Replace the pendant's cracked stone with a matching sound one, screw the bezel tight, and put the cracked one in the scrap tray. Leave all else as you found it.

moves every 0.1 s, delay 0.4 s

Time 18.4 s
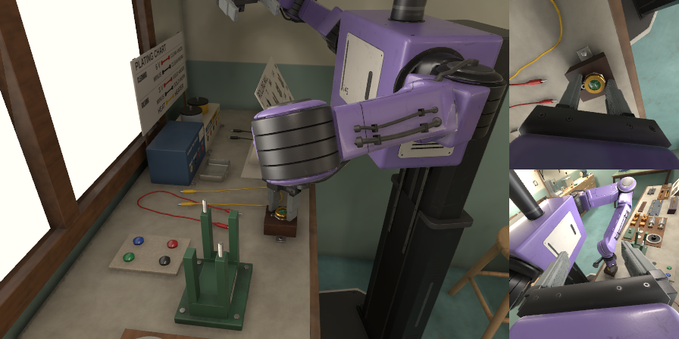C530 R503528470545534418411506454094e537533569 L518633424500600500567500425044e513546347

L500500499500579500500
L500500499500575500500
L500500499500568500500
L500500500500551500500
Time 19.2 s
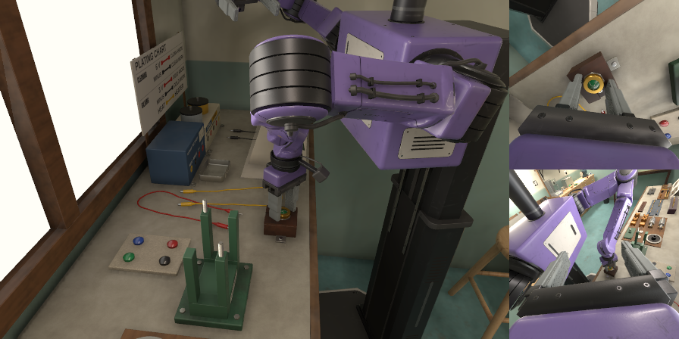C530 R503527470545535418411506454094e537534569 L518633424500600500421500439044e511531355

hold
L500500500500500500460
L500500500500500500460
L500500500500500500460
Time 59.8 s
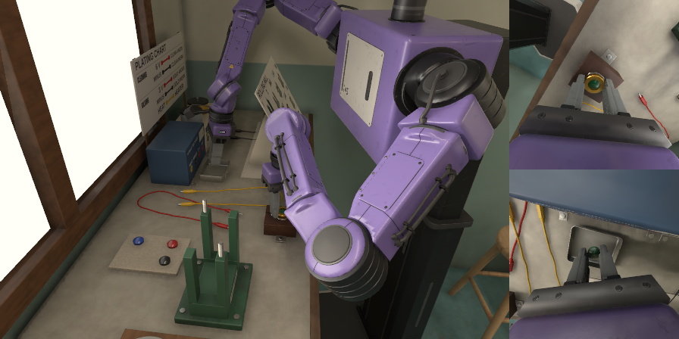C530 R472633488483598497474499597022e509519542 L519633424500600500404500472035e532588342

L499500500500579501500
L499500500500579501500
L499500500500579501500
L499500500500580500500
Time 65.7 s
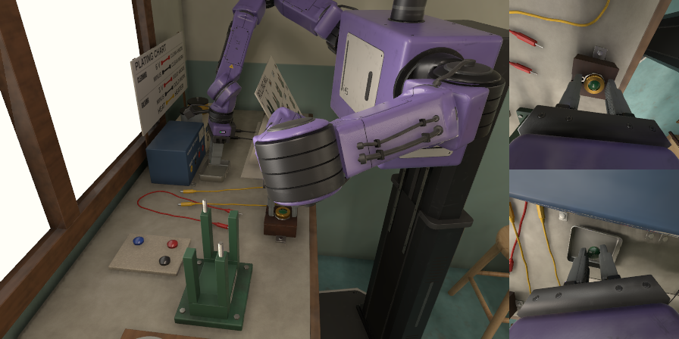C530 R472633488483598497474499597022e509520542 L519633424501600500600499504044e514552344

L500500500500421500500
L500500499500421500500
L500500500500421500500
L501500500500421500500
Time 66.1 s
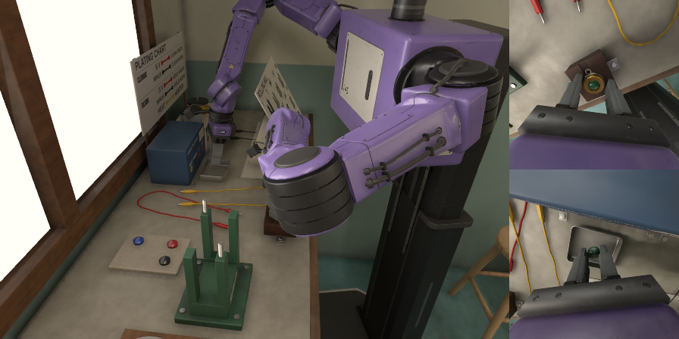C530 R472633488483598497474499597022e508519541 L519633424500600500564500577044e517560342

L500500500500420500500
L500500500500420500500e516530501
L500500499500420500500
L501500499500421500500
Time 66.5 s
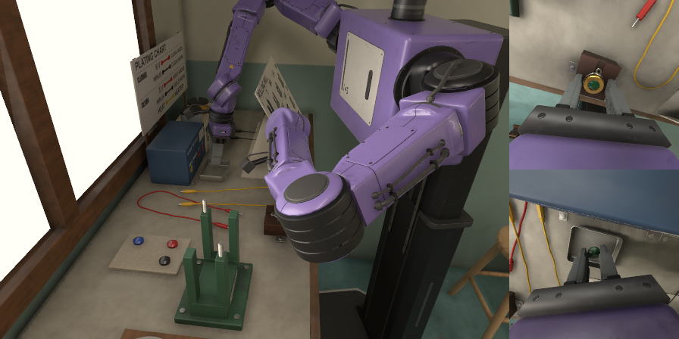C530 R472633488483598497474499597022e508519541 L518633424500600500486500599044e521569340

L501500500499421500500
L500500500499422500500
L500500500500428500500
L500500500500437500500
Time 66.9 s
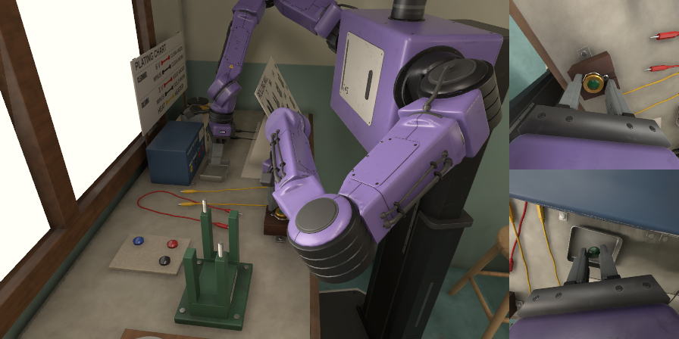C530 R472633488483598497474499597022e508519541 L518633424500600500417500556044e526578340

L500500500500456500500
L500500500500474500500
hold
hold
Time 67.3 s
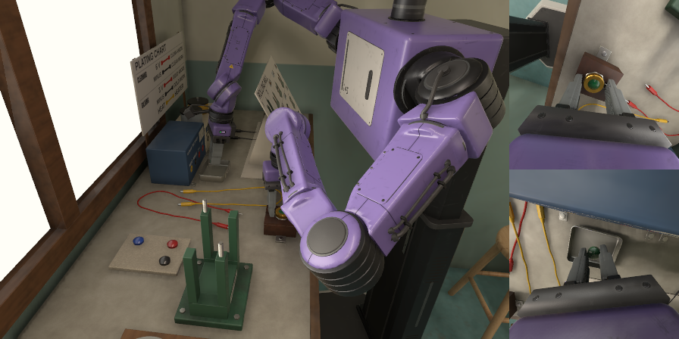C530 R472633488483598497474499597022e508519541 L518633424500600500402500479044e530586342

hold
hold
L501500500500500500460
L501500500500500500460
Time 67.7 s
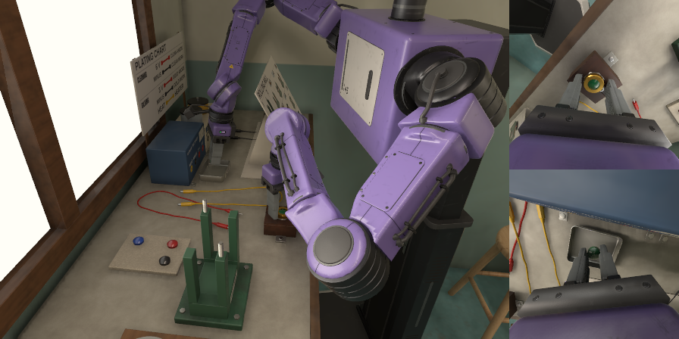C530 R472633488483598497474499597022e508519541 L518633424500600500413500451044e533589342

L500500500500500500460
L500500500500500500490
L500500500500501500490
L500500500500512500490
L500500500500527500500
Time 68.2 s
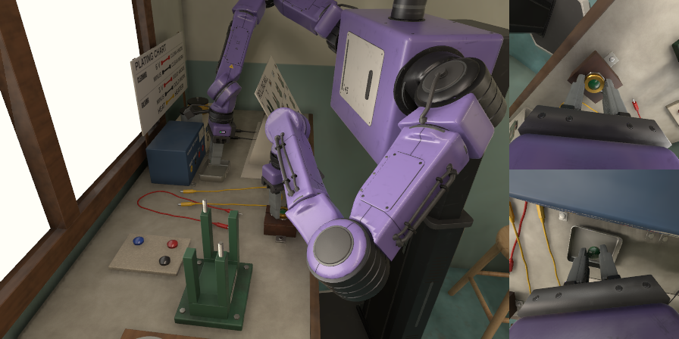C530 R472633488483598497474499597022e508519541 L519633424500600500413500450035e533590342

L500500500500546500500
L500500500500561500500
L500501500500571500500e485478496
L500501500500576500500
L500501500500578500500
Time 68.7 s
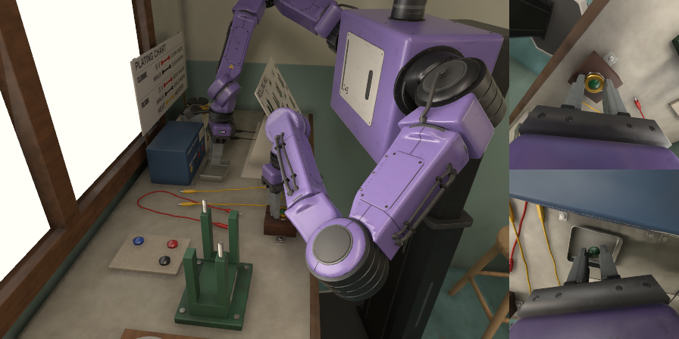C530 R472633488483598497474499597022e508519541 L519633424500600500409500459035e532589342

L500501500500579500500
L500501500500580501500
L500501500500580501500
L499501500500580501500e487473501
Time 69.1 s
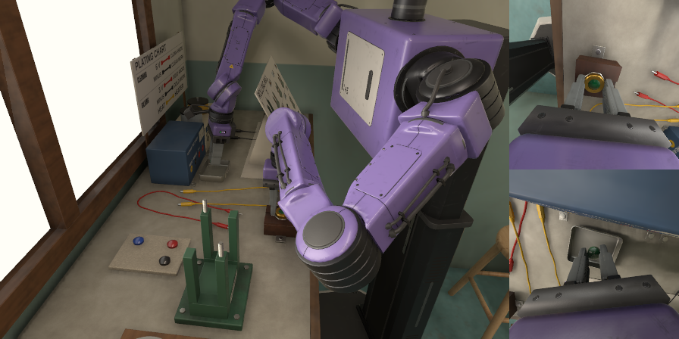C530 R472633488483598497474499597022e508519541 L519633424500600500403500525035e528582341

L499501500500579500500
L499501500500579500500
L499501500500579500500
L499501500500579501500
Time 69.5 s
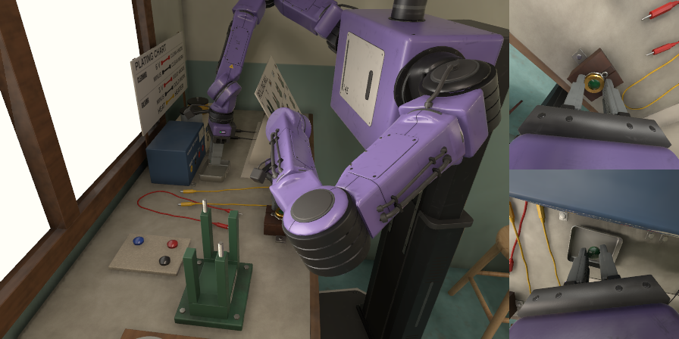C530 R472633488483598497474499597022e508519541 L519633424500600500454500589035e523573340

L500501500500579501500e489473506
L500501501500580500500
L500501501500580500500
L500501501500580500500
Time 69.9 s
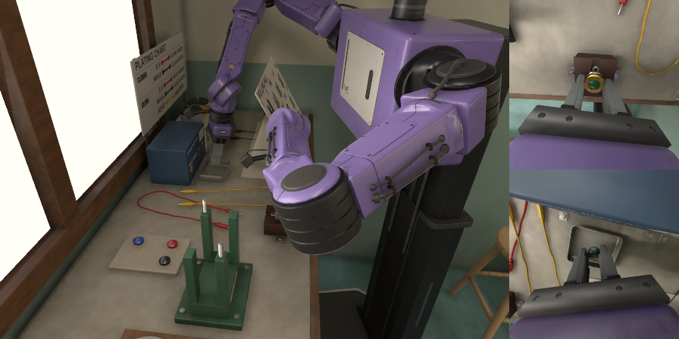C530 R472633488483598497474499597022e508519541 L519633424500600500534500594035e519565341

L500501501500579500500e492475508
L500501501500579500500
L500501501500579500500
L500501501500580500500
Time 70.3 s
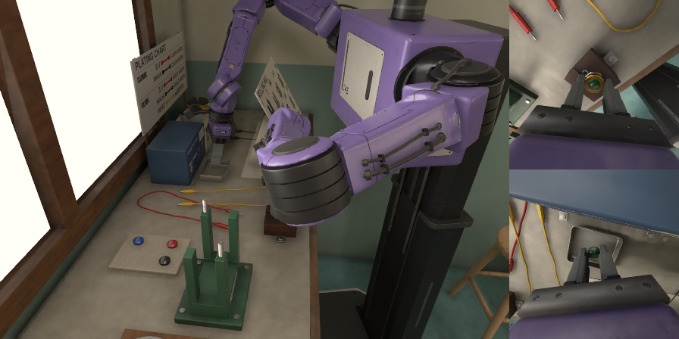C530 R472633488483598497474499597022e509519541 L519633424500600500593500537035e516556343

L500501500500580500500
L500501500500580500500e495475514
L500501500500579500500
L500501500500579500500
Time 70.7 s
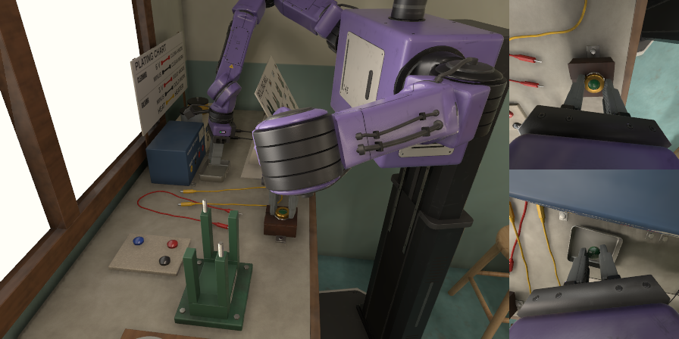C530 R472633488483598497474499597022e508519541 L519633424500600500590500457035e513548346

L500501500500579500500
L500501500500580500500e498477515
L500501500500579500500
L500501500500573500500
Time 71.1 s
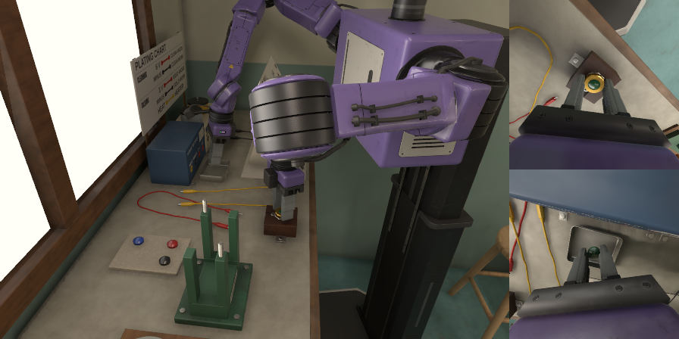C530 R472633488483598497474499597022e508519541 L519633424500600500528500404035e512539350

L500501500500563500500
L500501500500545501500
L500501499499527501500
hold
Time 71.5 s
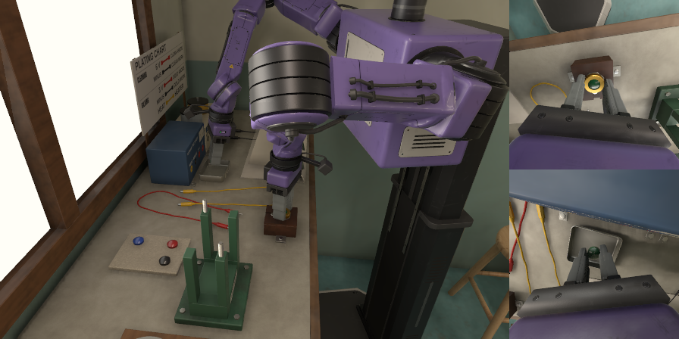C530 R472633488483598497474499597022e509519541 L519633424500600500448500415035e511532354

hold
L500500500500502500500
hold
L500500500500501500521
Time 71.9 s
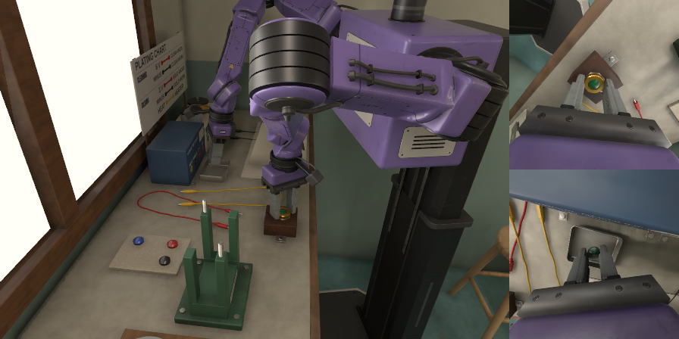C530 R472633488483598497474499597022e509519542 L519633424500600500411500455035e511527357

hold
hold
hold
hold
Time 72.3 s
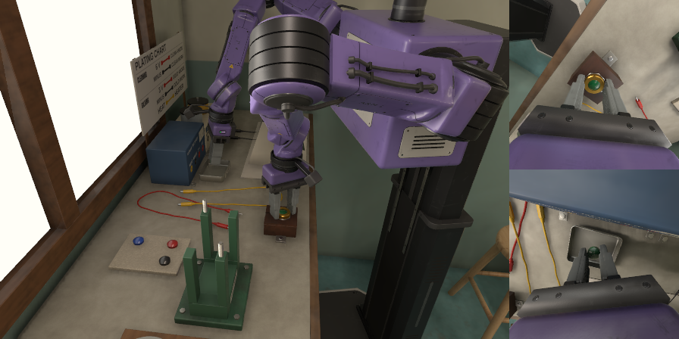C530 R472633488483598497474499597022e509519542 L519633424500600500409500458035e511527358

R500507499 L499491500501499500500
R500516498 L497479500501497501500
R500522498 L488464500503490504500
R499522498 L479452501506482508500
R500516499 L468446501510473512500
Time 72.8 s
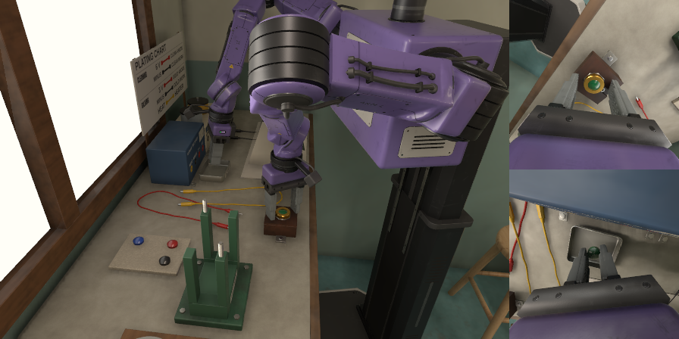C530 R472633488483598497474499597022e509519542 L519633424500600500409499459056e511527358

R500509500500500501515 L461445501513467514500e526482464
R500503500500500501507 L460451501514467514500e523489467
L464459501514470512500
R500500500 L474473501510479508500
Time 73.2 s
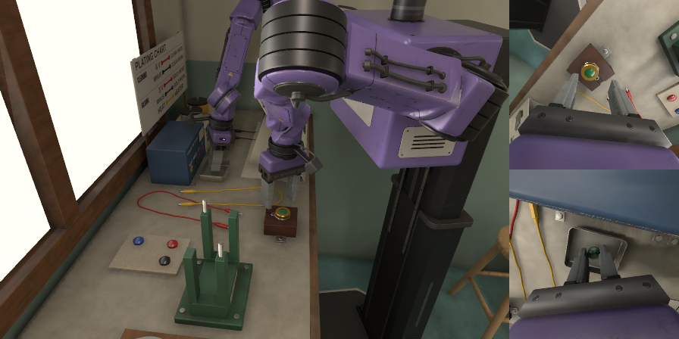C530 R471639487483599497474499597022e506523540 L515622424495600503414497449056e514522354

L485485500
hold
L497498500501498501500
hold
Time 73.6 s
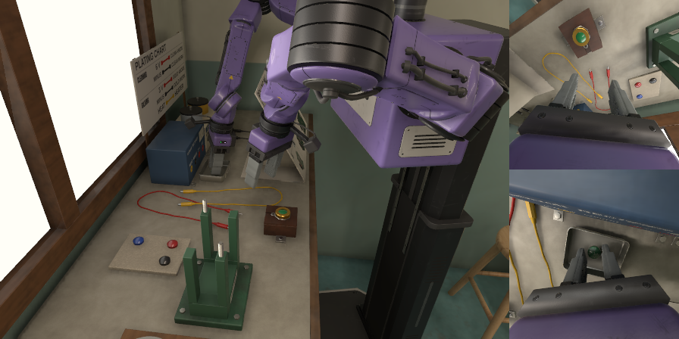C530 R471641487482598497474499597029e505524539 L503608425478597513436496423056e521517344

L500500500
hold
hold
hold
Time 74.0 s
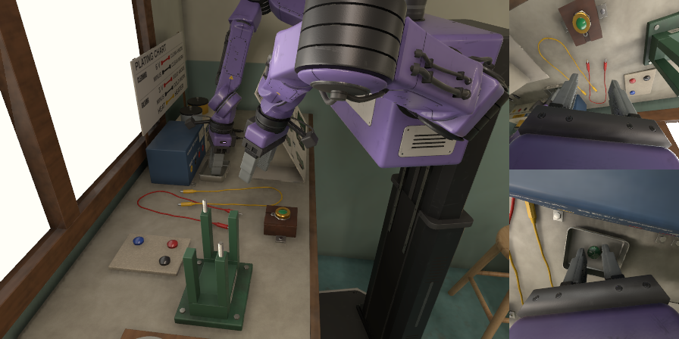C530 R471641487482598497474499597029e505524539 L501605425475596514442497418056e523517341

R500485500
R499469500500500502500
R499448500499500505500
R499435500499500508500
R499434499499500509500
R498441499499500510500
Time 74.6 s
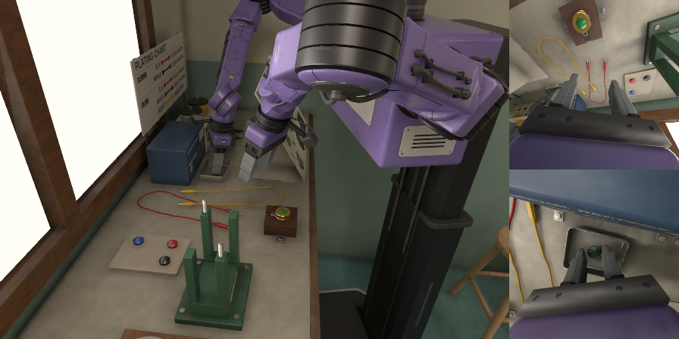C530 R471639487482598497474498597029e505524539 L501605425475596514442497418056e523517341

R499460499
R499478500
hold
hold
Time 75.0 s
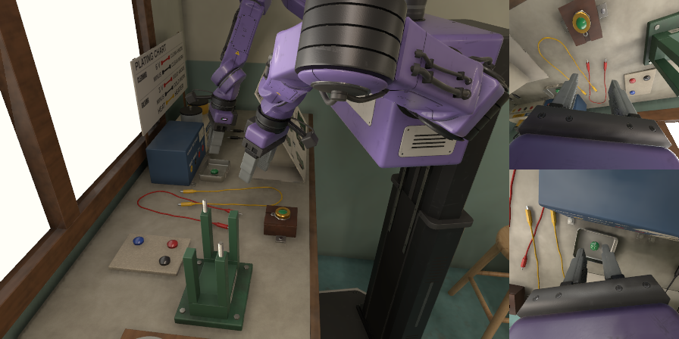C530 R471621487475597496475498597029e514514545 L501605425475596514442497418056e523517341

hold
hold
hold
hold
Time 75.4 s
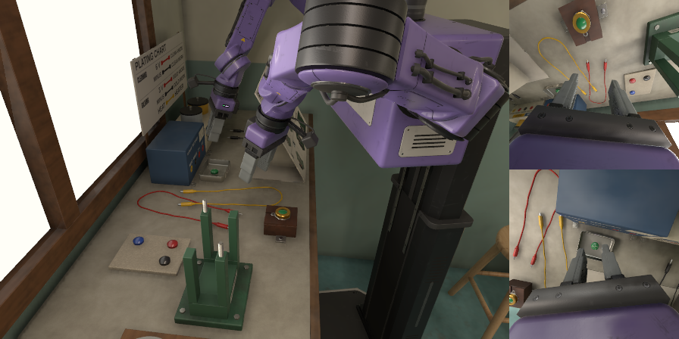C530 R471613487470595495475497597029e520510548 L501605425475596514442497418056e523517341

hold
hold
hold
hold
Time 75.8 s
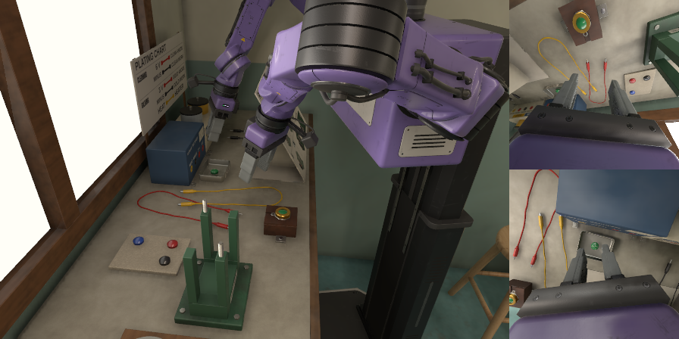C530 R471613487470595495475497597029e520510548 L501605425475596514442497418056e523517341

hold
hold
hold
hold
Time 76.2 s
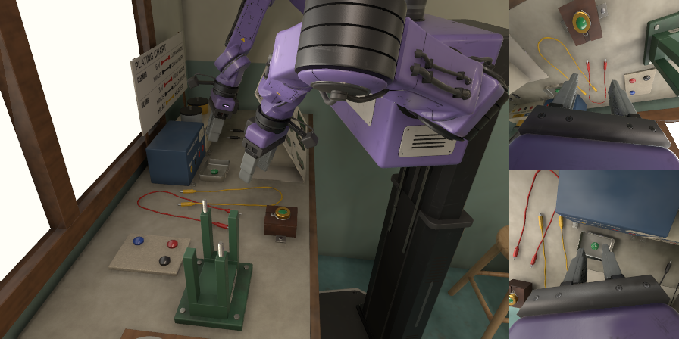C530 R471613487470595495475497597029e520510548 L501605425475596514442497418056e523517341

done
